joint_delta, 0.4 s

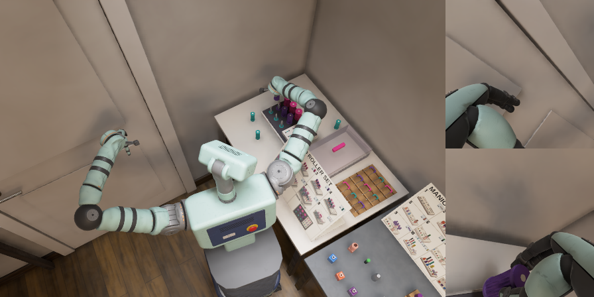R joints 104 76 -116 82 -121 54 -119, 611 -453 158, 1 0 -100, 83 -56 1, 25, tips 13 21 105, 18 57 105, 3 59 105. L joints 12 128 13 115 128 -67 56, 441 331 374, 0 0 -100, -100 0 0, 81, tips 13 10 103, 18 -89 104, 3 -90 105. Torso joints 234. Base. Camera -432 72 1617, 49 -9 -87, -32 -95 -8

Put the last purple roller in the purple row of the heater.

R503524489541469519538485t501514497i499491498m501495499 L499500500500500501500500 B500500500
